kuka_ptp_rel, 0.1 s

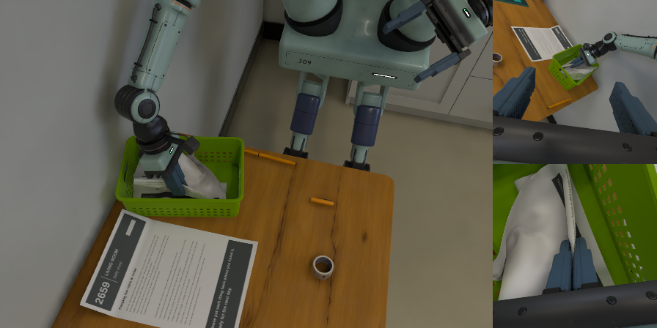R joints 18 47 -4 69 9 49 59, 478 -315 28, 13 31 -94, 99 -1 14, 6. L joints -11 -18 -10 142 81 35 77, 293 75 340, 57 -74 -35, -62 -67 41, 94. Torso joints 286. Camera 978 -51 845, -59 -14 -80, -24 97 2

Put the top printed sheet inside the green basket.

R: PTP_REL {A1 -0.24, A2 -0.19, A3 -0.49, A4 0.44, A5 0.20, A6 -0.79, A7 1.13}
R: GRIP(6.9)
